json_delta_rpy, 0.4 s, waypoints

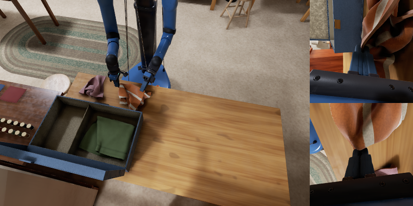R 504 -54 66, 15 1 -99, 99 7 15, 6. L 520 143 90, 88 -24 -40, -39 11 -92, 4. Base. Camera 1170 414 1170, -46 -13 -88, -25 97 -1

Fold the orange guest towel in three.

{"right": {"position": {"x": 8.7, "y": -2.5, "z": 42.3}, "rotation": {"roll": 0.5, "pitch": -7.4, "yaw": -0.9}}, "left": {"position": {"x": 3.1, "y": 7.1, "z": 33.2}, "rotation": {"roll": 0.9, "pitch": 3.2, "yaw": 3.8}, "grip": 0.00}, "base": {"forward": -0.2, "left": 0.0, "turn_left": 0.0}}
